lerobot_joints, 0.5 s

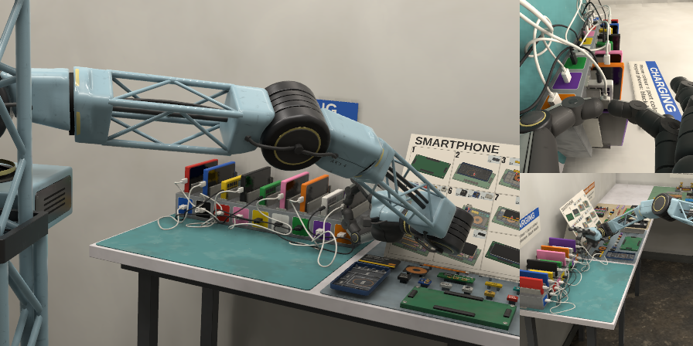R joints 69 89 29 40 49 93 -120, 696 -569 101, 67 74 -5, 8 -1 100, 5, tips 0 -16 159, 30 94 176, 0 12 160, -30 95 176. Torso joints 546. Camera -938 -542 495, 97 10 -20, 12 -99 5
{"j1.pos": 69.4, "j2.pos": 88.8, "j3.pos": 29.2, "j4.pos": 40.2, "j5.pos": 49.2, "j6.pos": 93.1, "j7.pos": -119.7, "grip.pos": 3, "thumb_x.pos": 0.0, "thumb_y.pos": -16.1, "thumb_z.pos": 158.6, "index_x.pos": 30.3, "index_y.pos": 94.3, "index_z.pos": 176.0, "middle_x.pos": 0.0, "middle_y.pos": 11.9, "middle_z.pos": 159.9, "ring_x.pos": -30.3, "ring_y.pos": 94.7, "ring_z.pos": 175.8, "t1.pos": 545.8}

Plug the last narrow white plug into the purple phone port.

{"j1.pos": 69.2, "j2.pos": 89.1, "j3.pos": 29.3, "j4.pos": 39.5, "j5.pos": 49.2, "j6.pos": 93.2, "j7.pos": -119.5, "grip.pos": 6, "thumb_x.pos": 0.0, "thumb_y.pos": -18.3, "thumb_z.pos": 158.8, "index_x.pos": 30.3, "index_y.pos": 96.3, "index_z.pos": 175.0, "middle_x.pos": 0.0, "middle_y.pos": 14.0, "middle_z.pos": 160.1, "ring_x.pos": -30.3, "ring_y.pos": 96.7, "ring_z.pos": 174.8, "t1.pos": 545.8}
